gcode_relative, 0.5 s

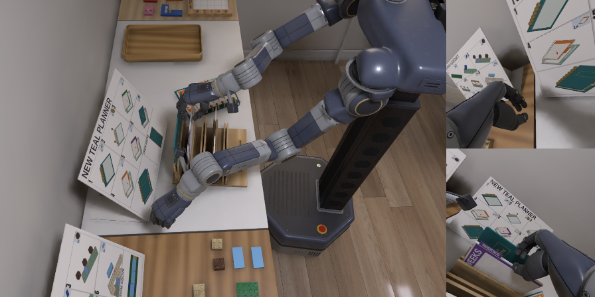R 539 183 229, 24 2 -97, 97 9 24, 14, tips 15 32 125, 24 61 125, 6 61 125, -10 41 66, -21 39 60. L 567 469 95, 5 3 -100, -80 -60 -6, 8, tips 15 -36 125, 23 -58 126, 6 -58 125, -10 -40 66, -22 -39 59. Base. Camera 393 878 1075, 3 -57 -82, -99 -11 4

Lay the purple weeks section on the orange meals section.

T1 G91 G1 X0.3 Y-1.6 Z-0.6 A0.0 B0.0 C0.0 S14.3
T2 G91 G1 X0.0 Y0.0 Z0.0 A0.0 B0.0 C0.0 S7.8
